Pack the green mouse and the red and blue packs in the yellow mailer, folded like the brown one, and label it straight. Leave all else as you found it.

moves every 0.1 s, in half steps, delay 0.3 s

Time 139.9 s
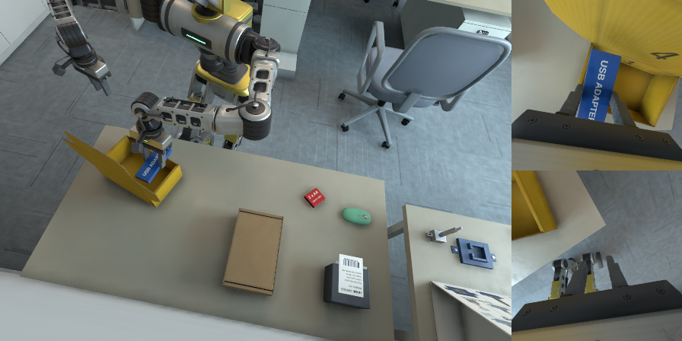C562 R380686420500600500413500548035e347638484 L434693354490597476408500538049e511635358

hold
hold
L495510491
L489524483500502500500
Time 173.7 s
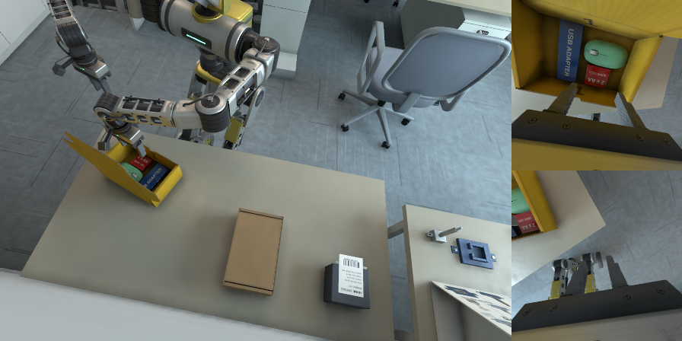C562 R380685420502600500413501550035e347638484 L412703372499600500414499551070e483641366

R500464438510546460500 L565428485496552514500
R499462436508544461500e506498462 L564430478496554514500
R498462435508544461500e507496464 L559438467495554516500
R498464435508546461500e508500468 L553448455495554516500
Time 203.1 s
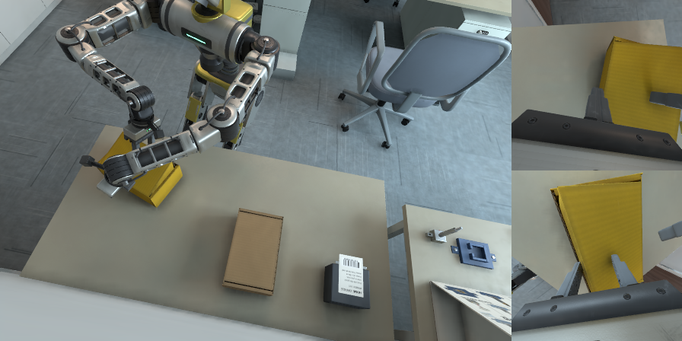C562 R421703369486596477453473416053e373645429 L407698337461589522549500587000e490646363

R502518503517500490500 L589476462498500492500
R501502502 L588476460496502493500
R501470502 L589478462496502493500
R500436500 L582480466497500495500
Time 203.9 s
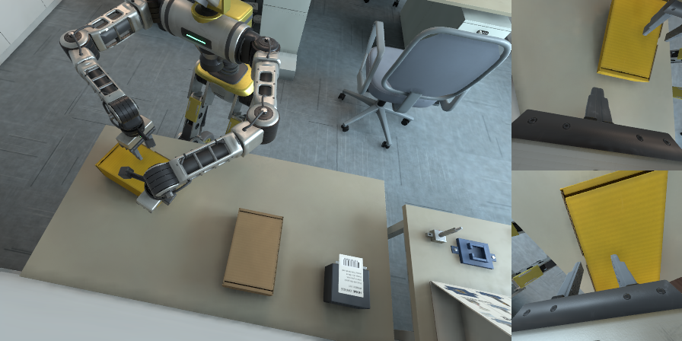C562 R421704371500600500450500413052e376646427 L442687322469594518549500587000e517638357

hold
hold
hold
hold
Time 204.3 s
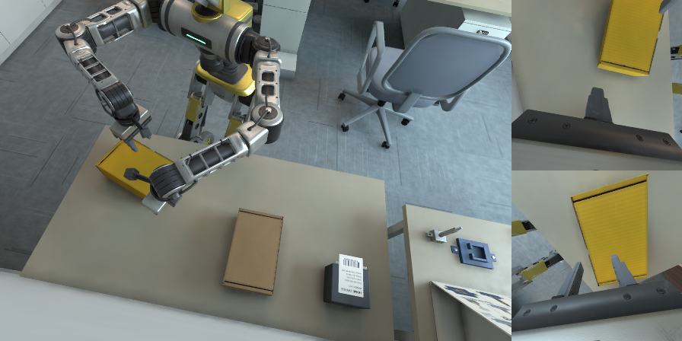C562 R422691371500600500450500413052e376641427 L447685320470594517549500587000e518637357

E508499
E532496
E565492
E596488
E614485
E614485
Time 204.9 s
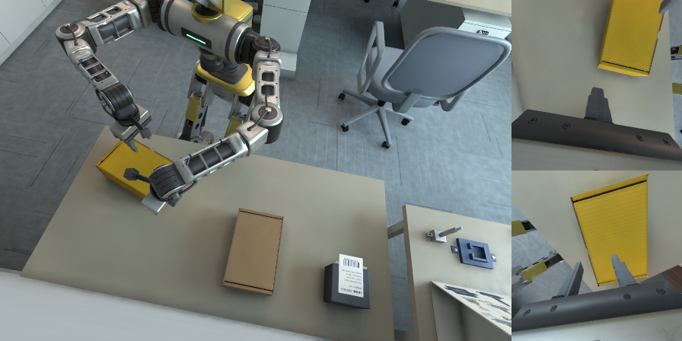C562 R421691371500600500450500413052e376641427 L447685320470594517549500587000e518637357

E594488
E561493
hold
hold
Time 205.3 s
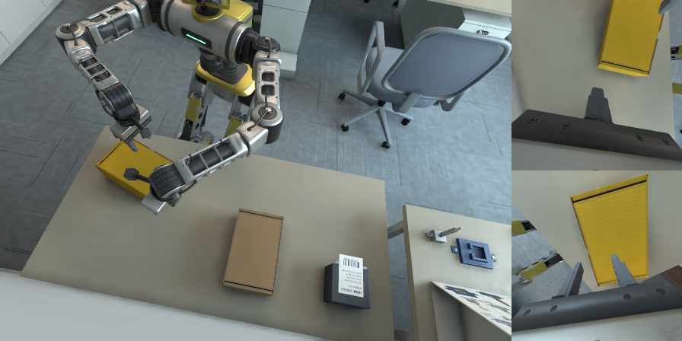C562 R421691371500600500450500413052e376641427 L446685320470594517549500587000e518637357

hold
hold
hold
hold
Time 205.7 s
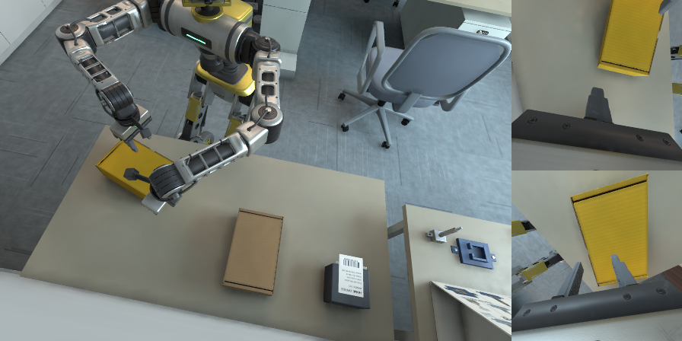C562 R421691371500600500450500413052e376641427 L446685320470594517549500587000e518637357

R462496507495500493523 L545504488487494502530e558490503
R424492514492500486500e436504559 L591508481475490501500e614486512
R411490518489500482500e430508570 L610506480471488503500
R413492518489500482500e437510572 L608506480471488505500
R411494518491500482500 L608508478469488502500
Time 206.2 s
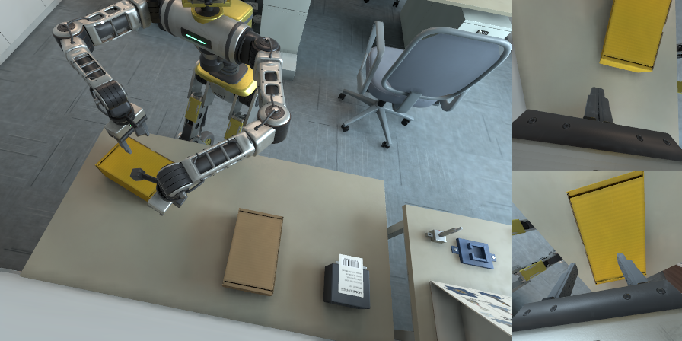C562 R418691371502600499451500413072e373642429 L450686319470594513548504588000e523637357

R411492518491500482500 L608508480469488502500
R411490516489500482500 L606506480471488503500
R418492515491500484500 L606504478471488503500
R449496511494500491500 L606504478471488503500
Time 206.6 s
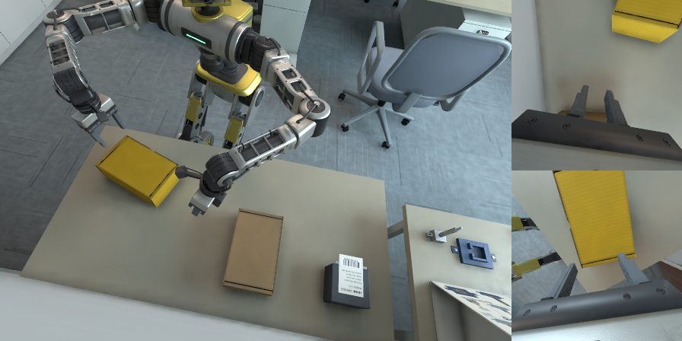C562 R396688376517598490450500413075e359644445 L477688314467593485539528588030e550636364

L608506480471488503500
L608506480471488503500
L608504480471488503500
L608502480471488503500
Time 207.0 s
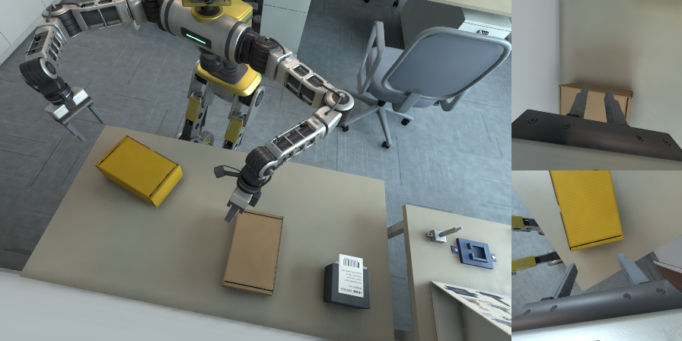C562 R382687378527595484451500413075e353647456 L500689309468586461530548583030e570640377

L608502480471488503500
L608502480471488503500e534514570
Re500494500 L608502480469488502500e528516566
L610502480469488504500e523512561
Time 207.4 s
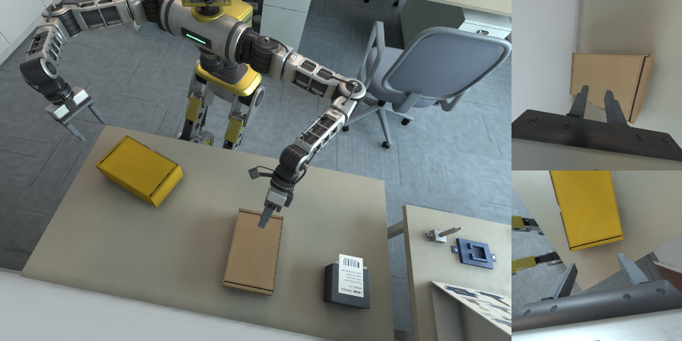C562 R383687378527595484451500413075e353647456 L524689305470574440521566572030e583644393

L609502482471488505500e517510552
L609502482471488503500
L603500483471488503500
L578500488479490502500
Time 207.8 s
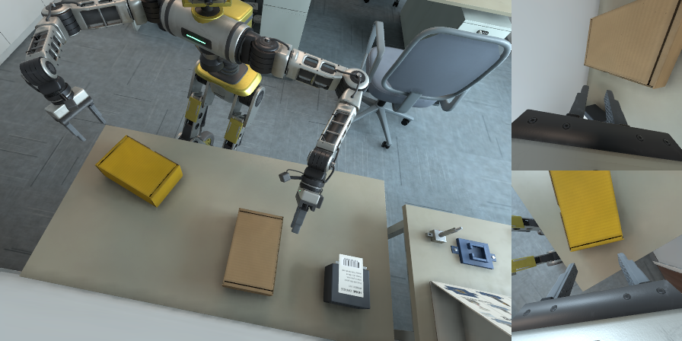C562 R383687378527595484450500413075e353646456 L548690301475558422513582556030e589646408

L549500491485494501500
L536500493490496500500
Re498500500 L536500495492496500500e499472494
L536498495490496500500
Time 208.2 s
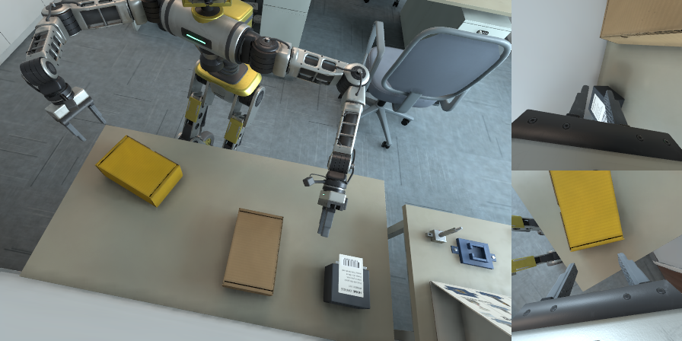C562 R383687378527595484450500413075e353646456 L566690298480543412508590542030e591647415

Re498500500 L538500493489496502500e495466483
R500500500 L563500490483492503500e492468476
L588504486475490501500
L598520486473490503500
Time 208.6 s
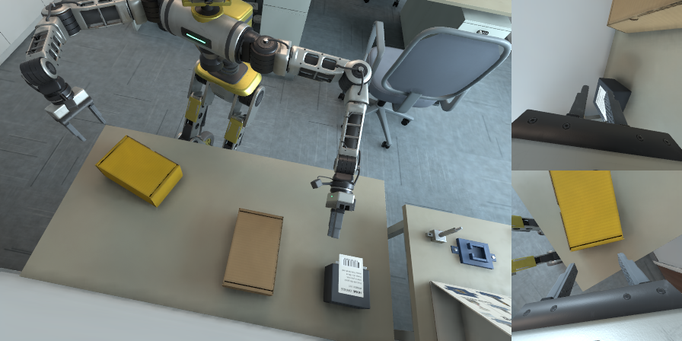C562 R383687378527595484450500413075e353646456 L574690297482536408507593535030e591643414

L585548490477490504500
L554572492485494501500
L523590496
L504568499498498500500
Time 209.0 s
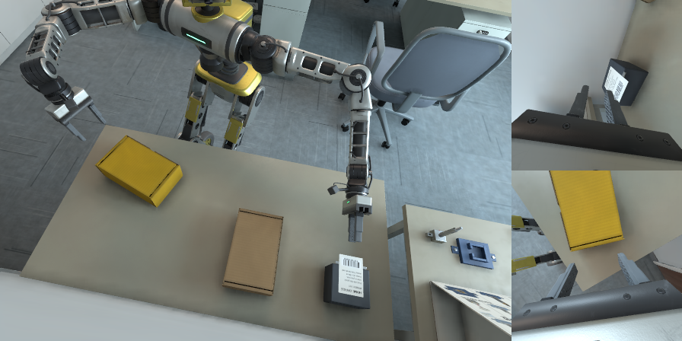C562 R383687378527595484450500413075e353645456 L594693294488519402503598518030e589640407

L500528500
hold
hold
L486504487
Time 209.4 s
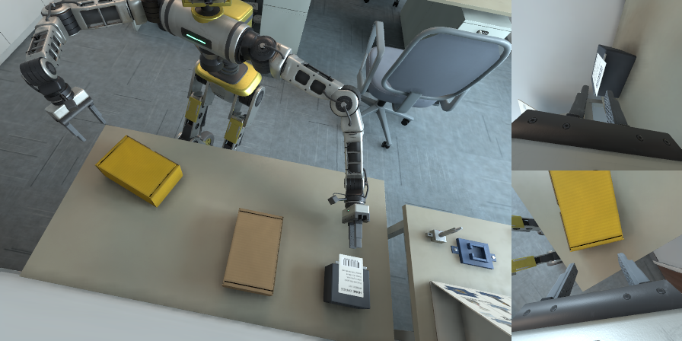C562 R383687378527595485450500413075e353646457 L598708293490514401502599514030e582648393

L474508477500498500500
L479508472
L491506472
L497504471
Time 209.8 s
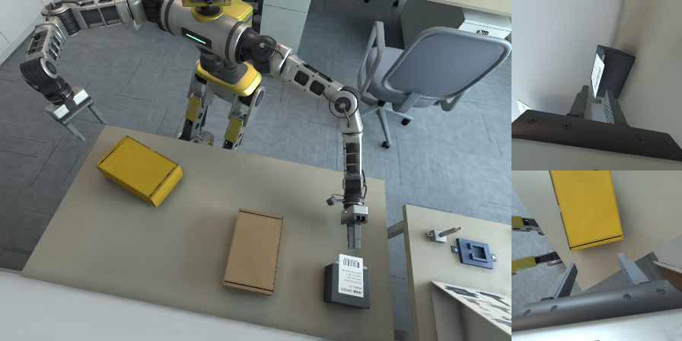C562 R383687378527595484450500413075e353646456 L598708292491514401502599513030e582649392

L497504473
L497502483
hold
hold
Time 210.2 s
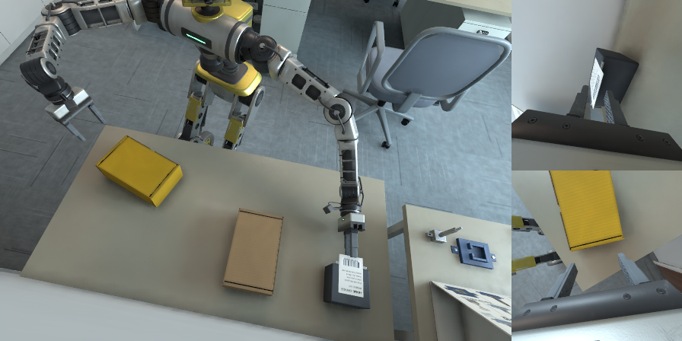C562 R383687378527595485450500413075e353645456 L595710285491514401502599513030e578652387

hold
L500500500500500500470
hold
hold
hold
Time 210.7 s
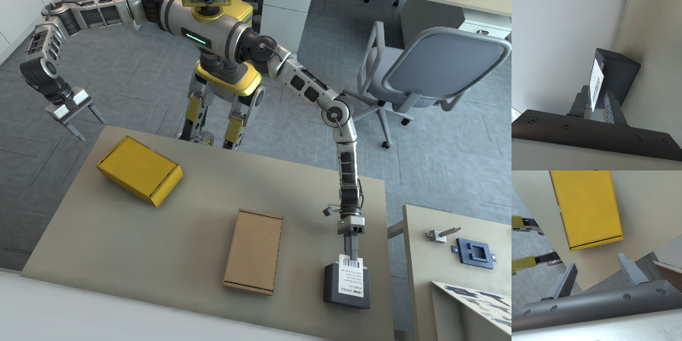C562 R383687378527595485450500413075e353645456 L594710284491514401502599513030e577653385

L502506502
L502502509
L503496515
L504492521
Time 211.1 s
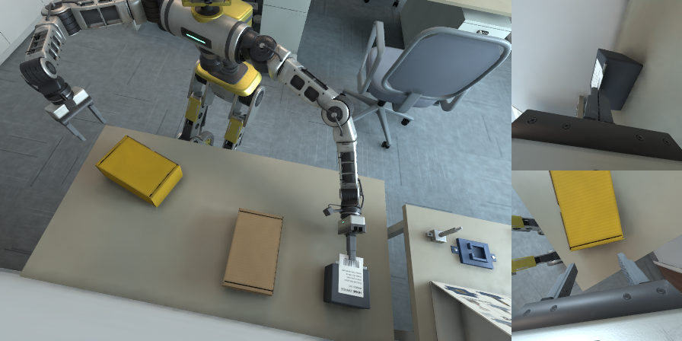C562 R383687378527595484450500413075e353645456 L594709284491513401502599512000e577653386

L503488519
L501488515
L503484517
L504476521
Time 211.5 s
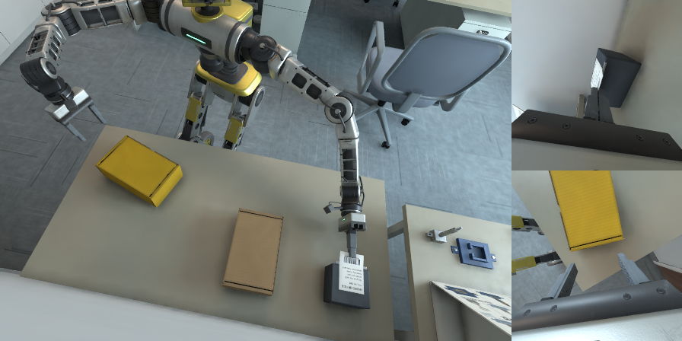C562 R383687378527595485450500413075e353646456 L595708286491513401502599513000e579651388

L505466525
L505460529
L503446527
L503430525
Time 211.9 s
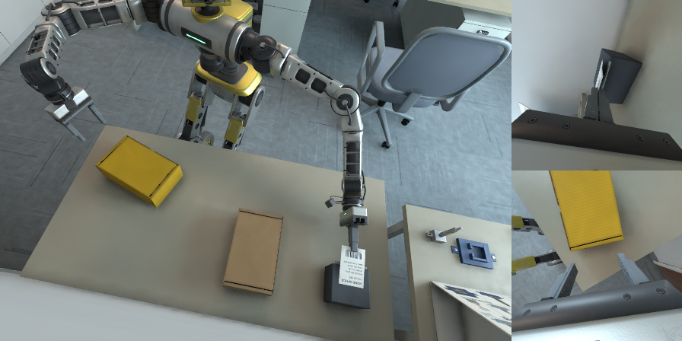C562 R383687378527595485450500413075e353646456 L595705290491514401502599514000e583647394

L503438519
L500470508
hold
L500500498
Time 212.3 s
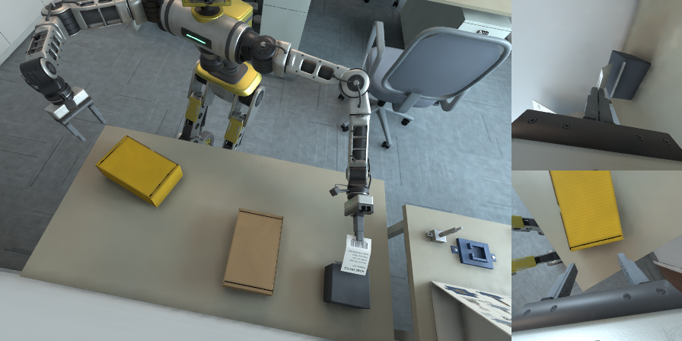C562 R383687378527595485450500413075e353646456 L596695296492514401502599514000e589641406

hold
E491501
E467504
E434508
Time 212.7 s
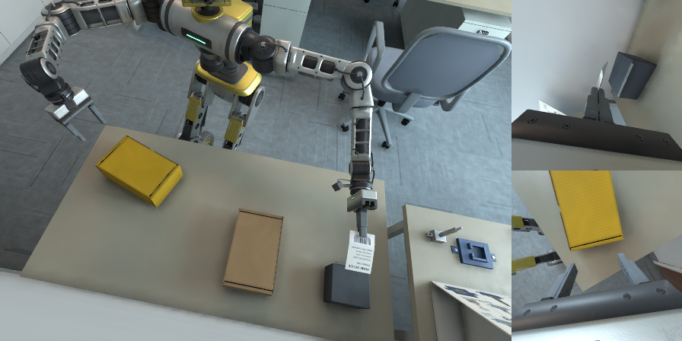C562 R383687378527595485450500413075e353646456 L597689297491514401502599514000e590639409

E404512
E386514
E386514
E406512
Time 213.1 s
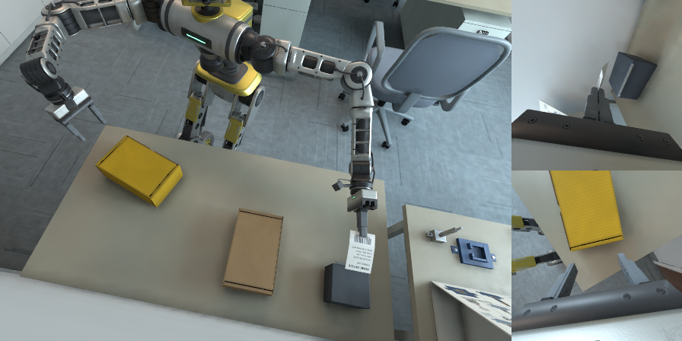C562 R383687378527595485450500413075e353645456 L597689297491514401502599513000e590639409

E440507
hold
hold
hold
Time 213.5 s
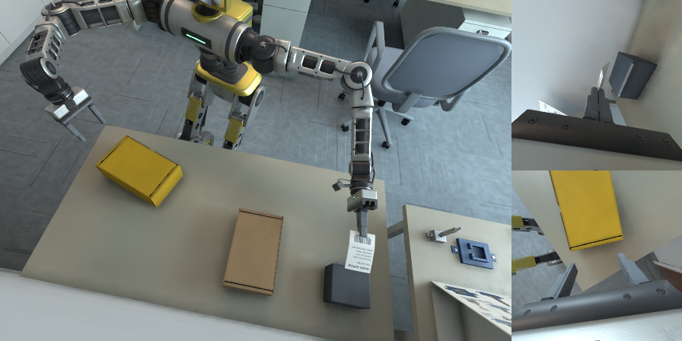C562 R383687378527595485450500413075e353645456 L597689297491514401502599513000e590639409

hold
hold
hold
L489460504502502499500
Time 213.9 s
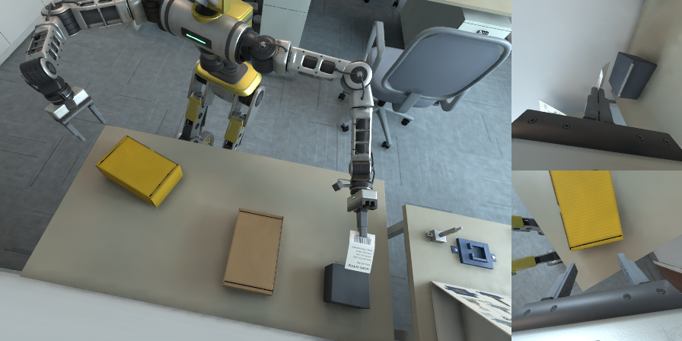C562 R383687378527595485450500413075e353645456 L597689297491514401502599513000e590639409

L468426509502506499500
L436434517503514496500
L407466522503522494500
L393484525503524494500
L389488527502524495500
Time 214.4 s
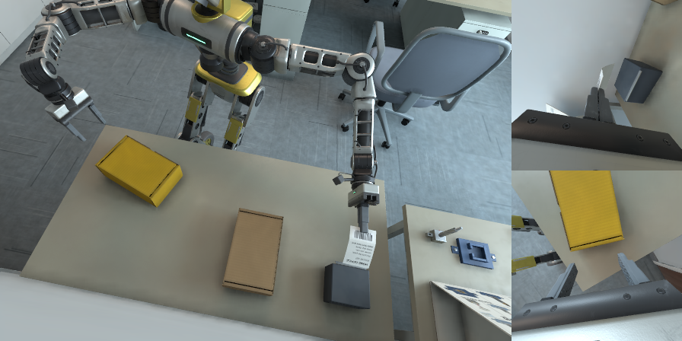C562 R383687378527595484450500413075e353645456 L592679299488515402503599514000e591636414

L389488527502526495500e503500517
L389490527503526494500e501502511
L391490526503524494500e501498506
L392490528503524494500
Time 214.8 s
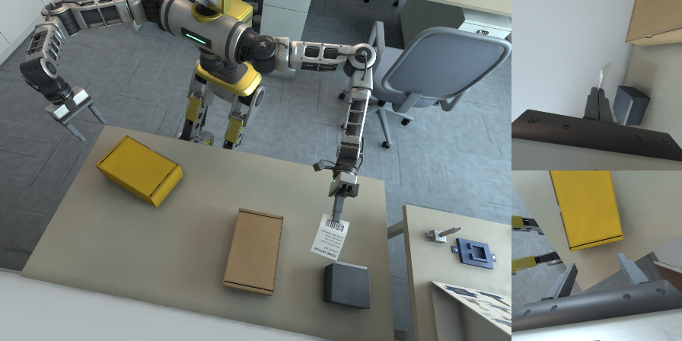C562 R383687378527595485450500413075e353646456 L568675304472518406511598515000e592633420

L390490529503524494500
L390490529503524494500
L390490529503526494500
L390490529503526494500e500544479
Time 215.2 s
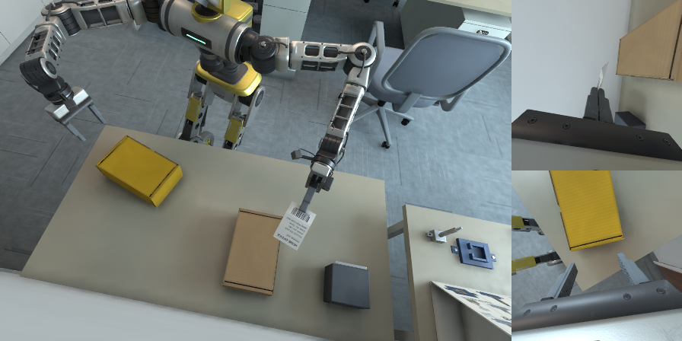C562 R383687378527595485450500413075e353646456 L545672310456522413519597515000e592634421

L389492530503524494500
L389490530502524495500
L391492531503524494500
L391490531503524494500
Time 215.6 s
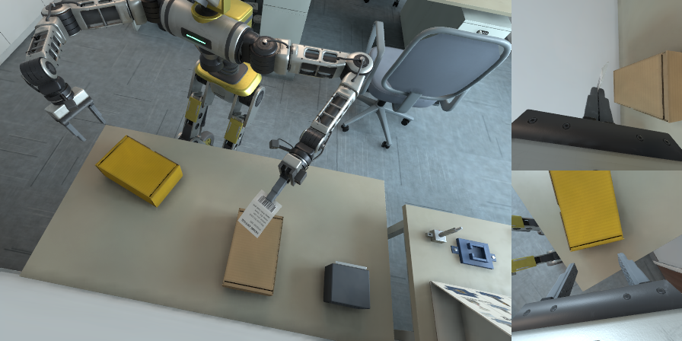C562 R383687378527595485450500413075e353646456 L521670317442527423526596513000e592640419

L393490530503526494500
L394490532503526494500
L394494536505528493500
L394494536504532491500
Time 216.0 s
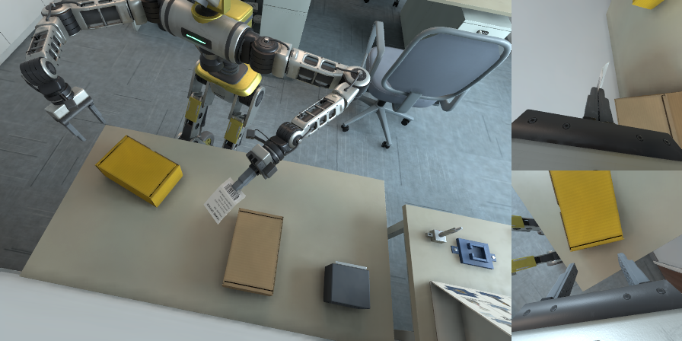C562 R383687378526595485450500413075e353646456 L497668323431531435533594510000e590645408

L395498538504536491500
Re498500501 L395500542506538490500e445490425
Re498500501 L397500546506542490500e438484425
L398500547505546488500
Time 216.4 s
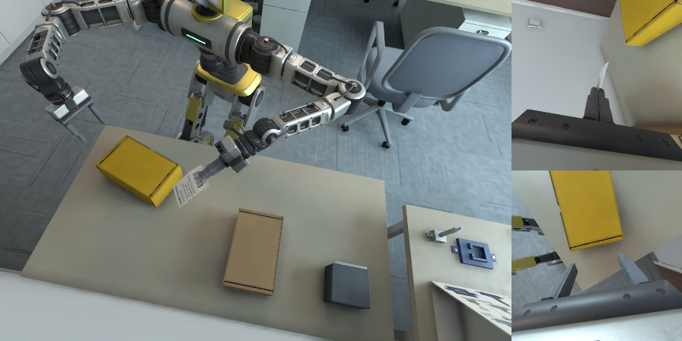C562 R383687378526595485450500413075e353646456 L476666330421537451540592505000e582644392

L398504547507546487500
L399502549507548487500
L402502550507548487500e400498439
L404504549507548487500e390496447
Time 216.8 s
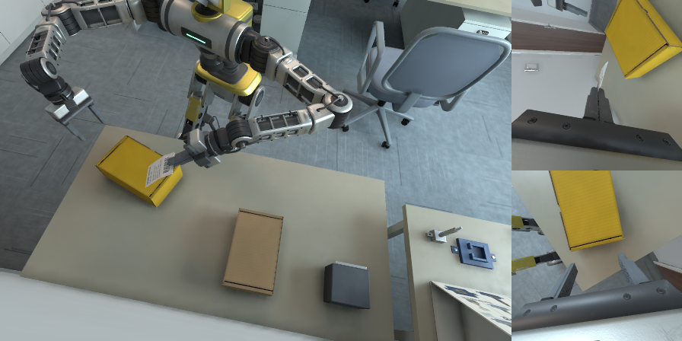C562 R383687378526595485450500413075e353646456 L450667341413547483548587493000e569641376

L405508548505546488500
L413520546505544488500
L441554533505530493500
L470580517503514496500e458540494
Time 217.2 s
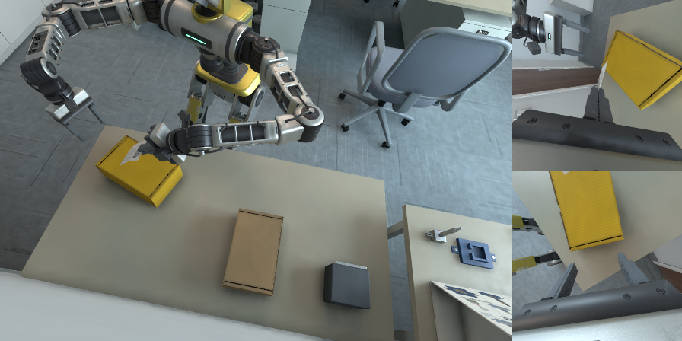C562 R383687378526595485450500413075e353646456 L429668352419555517552583479000e546641362

L491558505e486524499
L498520501e500502500
hold
hold
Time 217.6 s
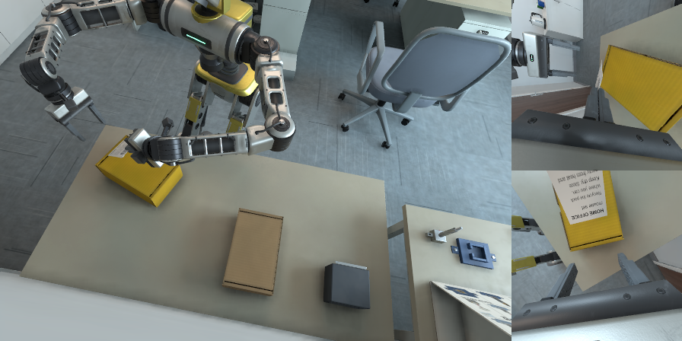C562 R383687378527595485450500413075e353646456 L418678358426559534552581472000e528647358

R512502493500500500460 L497520506
R523508487 L492540514
R528512484 L496538509
R526510485 L504526500
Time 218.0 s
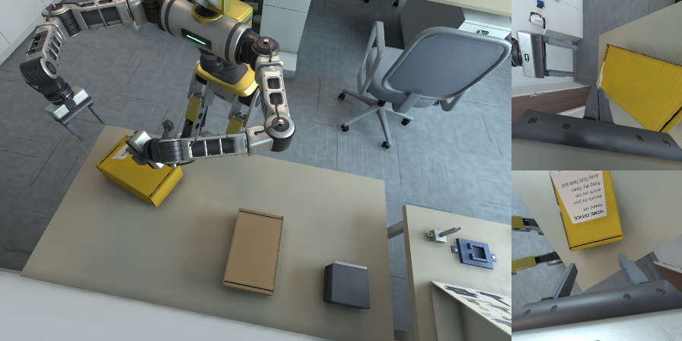C562 R383687378527595484450500413070e353646456 L417681358426559533551581471000e528647357

R527510487 L512520493
R526510485 L517518489
R526510485 L517518489
R526508485 L517520490
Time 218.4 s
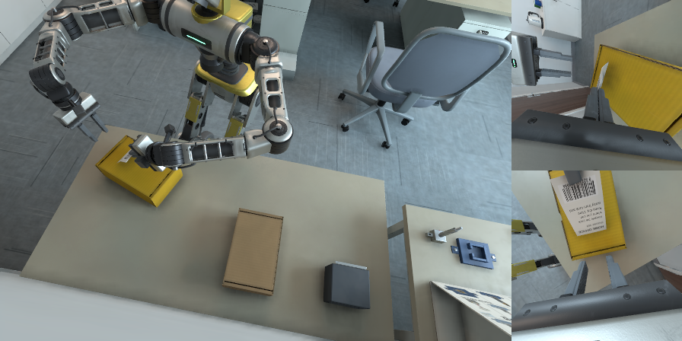C562 R389689375527595485450500413035e355647453 L417688359426559533552581471000e528651358

R527510487 L516522491
R527510487 L514522492
R526510485 L510524494
R526510485 L510524494e506508503
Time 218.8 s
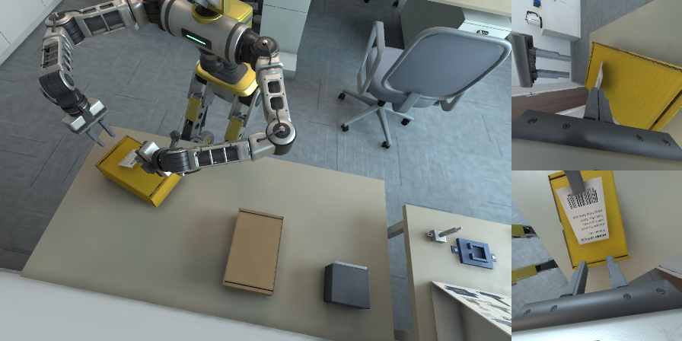C562 R395691372527595485450500413035e357648449 L421693357426559533552581471000e530654358

R527510487 L509524495e506506503
R524512486 L507526496e504508503
R524526486 L505528497e501510502
R523540487 L503526498
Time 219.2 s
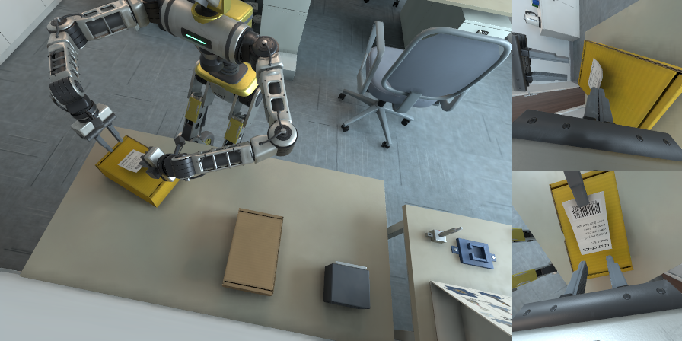C562 R401694369527595485450500413035e360649444 L423698355426559533551581471000e532656359

R519544489 L502516499
R513542490
R510532494
R505526497
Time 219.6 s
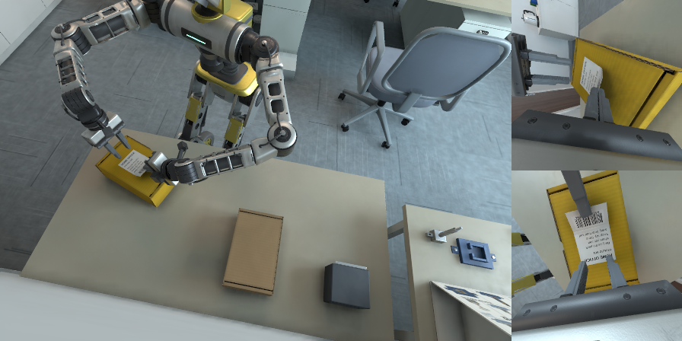C562 R406700366527595485450500413035e363652441 L425703355426559533552581472000e532658360

R500520500e500502500
R500516500
R498514501
hold
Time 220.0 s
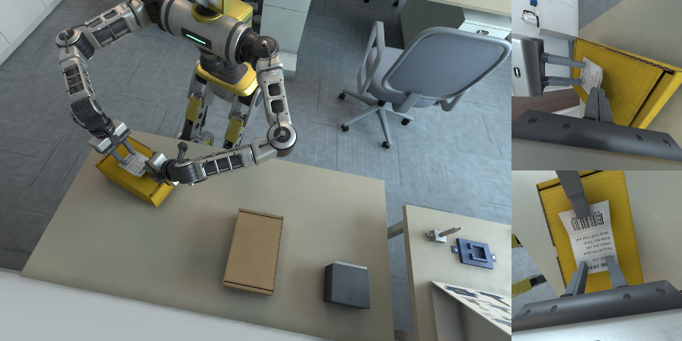C562 R408707365527595485450500413035e364655439 L425704355426559533552581471000e532659360

hold
hold
hold
L498502501
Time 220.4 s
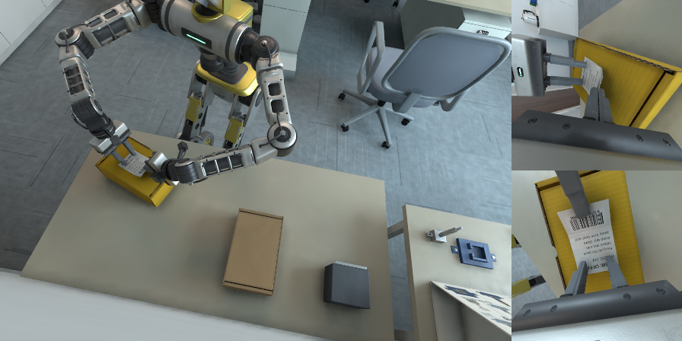C562 R408707365527595484450499413035e364655440 L425703355426559533551581471000e532659360

hold
L497502499
hold
hold
L498500501500500500512
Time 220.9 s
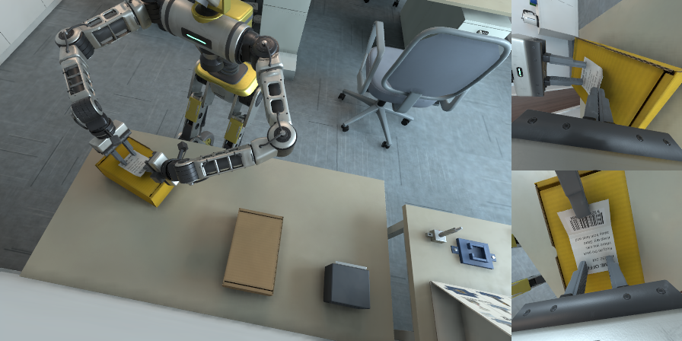C562 R408707365527595484450499413035e364655440 L425704355426559533552581471000e532659360

hold
hold
L501502497
L503500496
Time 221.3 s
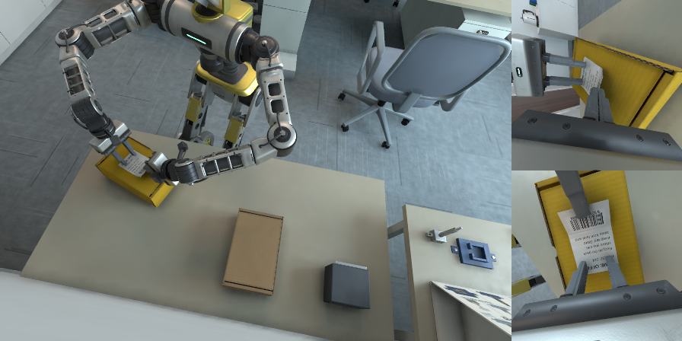C562 R408707365527595484451499413035e364655440 L424703355426559533551581471008e532659360

L516488491
L533476482
L549476473498502492500
L558482465494502485500
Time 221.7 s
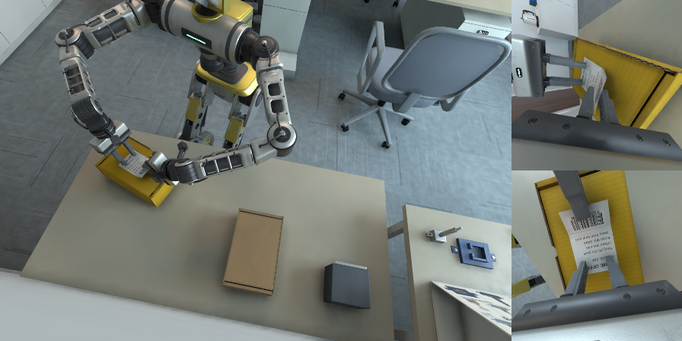C562 R408707365527595484451499413035e364655440 L424704355426559533552581471012e532659360

L568492458489504476500e523462501
L573502455488506470500e516462500
L558522461490504474500e503476498
L536546473494502481500
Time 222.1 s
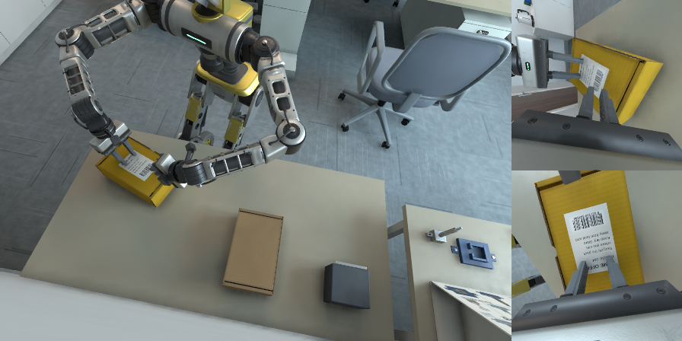C562 R408707365527595484451499413034e364655440 L435699350430564532556577469012e539655360

L511558491497502490500
L495560503
L480546509
R500512500 L475530512
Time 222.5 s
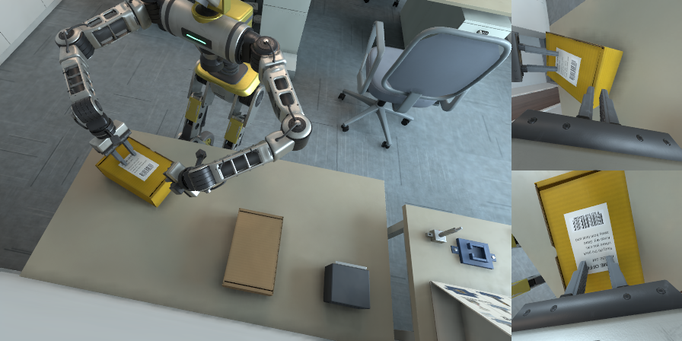C562 R408707365526595484451499413035e364655440 L447703342444578529568563462012e540650360

R512512493 L484514509
R526512485
R538512481
R542512481 L495504503
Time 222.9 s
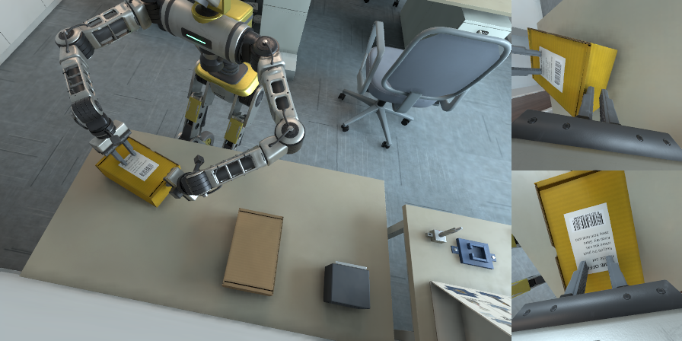C562 R408707365526595484450499413035e364655440 L444713343445578528568562461012e537654360

R542512481
R541512479 L495502503500500500500
R541512479 L497502502
R542512481
